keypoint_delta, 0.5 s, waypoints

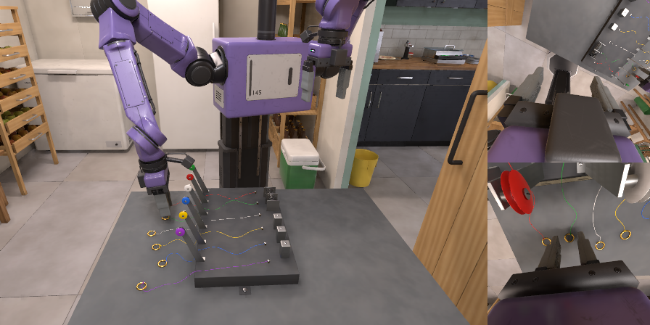R -200 489 695, 12 99 2, 15 0 -99, 34. L 209 195 783, 0 100 0, -93 0 -36, 94. Base. Camera 1376, 1 45 89, 100 -2 0

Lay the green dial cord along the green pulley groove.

R499525500 L500500500 B500500500
